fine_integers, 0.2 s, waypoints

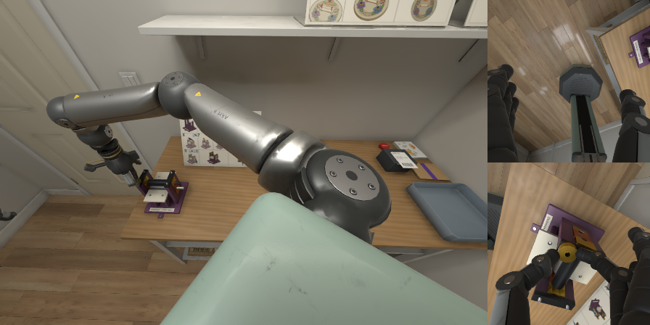R 666 -116 181, 3 -1 -100, 91 -42 3, 19, tips 0 -21 145, 23 78 145, 0 16 146, -23 87 142. L 594 193 372, 0 0 -100, 0 -100 0, 126, tips 0 76 145, 23 -74 147, 0 -74 147, -23 -74 147. Base. Head -54 48. Camera 103 -63 702, 39 -54 -74, -81 -59 0
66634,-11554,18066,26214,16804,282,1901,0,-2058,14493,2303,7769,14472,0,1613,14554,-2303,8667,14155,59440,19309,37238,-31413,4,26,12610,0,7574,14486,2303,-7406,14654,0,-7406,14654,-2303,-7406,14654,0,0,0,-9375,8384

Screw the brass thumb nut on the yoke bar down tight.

66652,-11617,18055,26182,16849,271,556,0,-2009,14445,2303,7807,14492,0,1516,14456,-2303,8768,14105,59450,19308,37236,-31405,3,32,12610,0,7574,14486,2303,-7406,14654,0,-7406,14654,-2303,-7406,14654,-10,-4,-1,-9370,8384
